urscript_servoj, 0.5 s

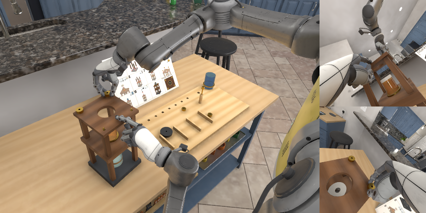R joints 83 37 -87 97 52 -59 72, 716 6 321, -1 0 -100, 95 33 -1, 13, tips 16 37 133, 26 66 135, 7 66 134, -11 44 67. L joints 18 30 -65 106 -71 -73 98, 569 89 251, 87 6 -49, -49 -4 -87, 0, tips 27 -85 102, 31 -119 131, 5 -44 70, -11 -40 63. Torso joints 861. Base. Camera 186 463 836, 42 -64 -65, -83 -56 2
servoj([1.4554, 0.6516, -1.5176, 1.7006, 0.9055, -1.0226, 1.2645]) # right
rq_move(223) # right
set_thumb([0.016, 0.037, 0.133]) # right
set_index([0.026, 0.066, 0.135]) # right
set_middle([0.007, 0.066, 0.134]) # right
set_ring([-0.011, 0.044, 0.067]) # right
servoj([0.3203, 0.5212, -1.1316, 1.8475, -1.2370, -1.2824, 1.7021]) # left
rq_move(255) # left
set_thumb([0.027, -0.085, 0.102]) # left
set_index([0.031, -0.119, 0.131]) # left
set_middle([0.005, -0.044, 0.070]) # left
set_ring([-0.011, -0.040, 0.063]) # left
set_torso([0.861])
set_base([0.000, 0.000, 0.0000])

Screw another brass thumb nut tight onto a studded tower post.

servoj([1.4798, 0.3635, -1.4527, 1.4577, 0.9837, -1.7382, 2.1529]) # right
rq_move(253) # right
set_index([0.025, 0.066, 0.135]) # right
set_middle([0.007, 0.065, 0.134]) # right
set_ring([-0.011, 0.044, 0.065]) # right
servoj([0.3181, 0.5205, -1.1345, 1.8362, -1.2267, -1.2777, 1.7007]) # left
set_thumb([0.028, -0.085, 0.102]) # left
set_index([0.030, -0.099, 0.136]) # left
set_middle([0.006, -0.043, 0.069]) # left
set_ring([-0.011, -0.040, 0.064]) # left
set_torso([0.864])
set_base([0.000, 0.000, -0.0002])
